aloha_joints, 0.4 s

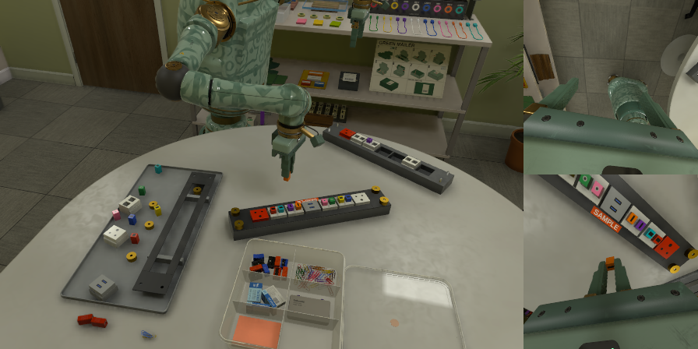R joints 68 79 -64 102 -129 103 -6, 442 -464 109, -1 -1 -100, -8 -100 1, 14. L joints 105 65 -83 119 138 -121 97, 434 293 234, 0 0 -100, 0 -100 0, 110. Torso joints 256. Base. Camera 728 -1297 763, -32 73 -61, 91 40 1
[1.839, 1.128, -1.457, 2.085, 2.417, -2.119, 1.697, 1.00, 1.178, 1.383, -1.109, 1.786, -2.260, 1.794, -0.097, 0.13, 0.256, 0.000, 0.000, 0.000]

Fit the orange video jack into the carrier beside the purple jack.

[1.839, 1.128, -1.456, 2.084, 2.418, -2.119, 1.695, 1.00, 1.324, 1.095, -1.204, 1.751, -2.395, 1.925, 0.173, 0.06, 0.255, 0.000, 0.000, 0.000]
